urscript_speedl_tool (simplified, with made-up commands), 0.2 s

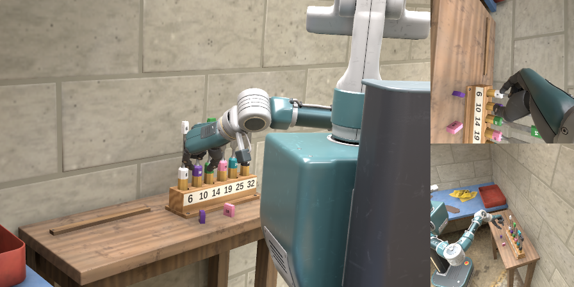R -16 364 1267, -1 77 63, -100 -1 0, 15, tips 15 26 124, 15 68 126, 7 43 74, -10 41 65, -21 39 59. Base. Camera 502, 1 24 97, 100 -5 0

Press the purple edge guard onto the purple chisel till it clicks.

speedl(in_tool([0.156, -0.036, 0.140, -0.41, -0.28, -0.54]), a=5)
rq_move(215)
set_thumb([0.000, 0.000, 0.000])
set_index([0.000, 0.000, 0.000])
set_middle([0.000, 0.000, 0.000])
set_ring([0.000, 0.000, 0.000])
set_little([0.000, 0.000, 0.000])
set_base([0.000, 0.000, 0.00])
